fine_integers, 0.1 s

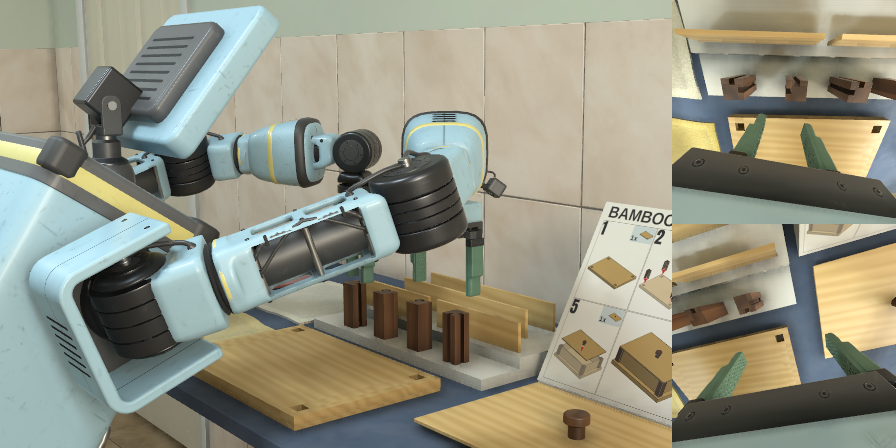R 588 -186 169, 0 0 -100, 0 -100 0, 110. L 610 62 135, 0 -1 -100, -19 -98 1, 50. Base. Camera -349 -1274 503, 56 81 -17, 82 -57 -2
58769,-18618,16912,31410,-12,22,11000,61020,6210,13469,31209,-3058,-16,4956,0,0,0

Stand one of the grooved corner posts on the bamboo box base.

58764,-18602,16907,31414,-10,21,11000,63763,5105,13115,31354,-815,65,4956,-15,-14,-1
